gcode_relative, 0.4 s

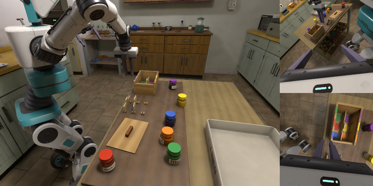R 440 -267 158, 17 13 -98, 62 -78 0, 25. L 421 181 296, 9 -76 -65, -97 7 -22, 128. Base. Camera -61 -994 503, 55 69 -48, 77 -63 -2

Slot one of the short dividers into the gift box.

T1 G91 G1 X-73.7 Y4.5 Z-31.1 A-6.1 B7.7 C-0.5 S24.7
